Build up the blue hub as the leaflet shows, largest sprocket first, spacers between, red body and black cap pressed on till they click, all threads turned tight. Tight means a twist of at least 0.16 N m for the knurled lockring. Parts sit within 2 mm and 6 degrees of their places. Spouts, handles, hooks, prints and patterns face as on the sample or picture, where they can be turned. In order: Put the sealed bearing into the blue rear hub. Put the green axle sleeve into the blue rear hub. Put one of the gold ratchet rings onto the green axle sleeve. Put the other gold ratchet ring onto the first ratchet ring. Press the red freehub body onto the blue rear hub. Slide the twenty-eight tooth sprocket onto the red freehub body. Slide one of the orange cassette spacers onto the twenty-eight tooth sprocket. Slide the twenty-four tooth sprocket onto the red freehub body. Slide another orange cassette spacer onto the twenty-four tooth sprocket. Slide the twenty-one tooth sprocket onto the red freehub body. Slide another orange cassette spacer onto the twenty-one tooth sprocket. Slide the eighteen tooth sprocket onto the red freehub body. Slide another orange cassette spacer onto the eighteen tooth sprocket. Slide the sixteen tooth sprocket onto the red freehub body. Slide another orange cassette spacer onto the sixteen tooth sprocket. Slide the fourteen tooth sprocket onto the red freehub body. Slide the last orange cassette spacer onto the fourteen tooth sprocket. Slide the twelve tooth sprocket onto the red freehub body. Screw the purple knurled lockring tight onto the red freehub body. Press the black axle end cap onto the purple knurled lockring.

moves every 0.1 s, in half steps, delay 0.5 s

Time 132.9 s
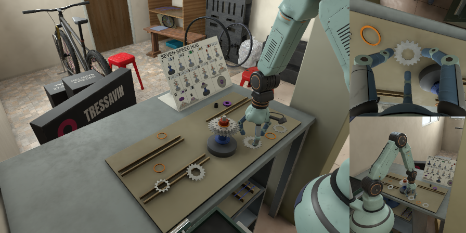C535 R578655428500600500407500464069t500457646i536521646m464521647e588511396

R498518502502502502500
R500518500
R502514500500500500500
R500508500
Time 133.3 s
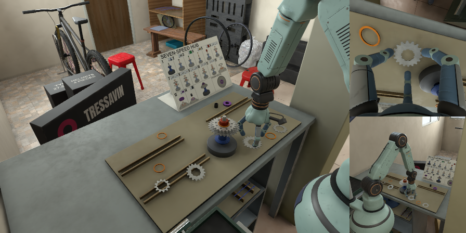C535 R578656427500600500407500464069t500457646i536521646m464521647e588512397

hold
Rt500505500i496498500m505498500
hold
Rt500505500
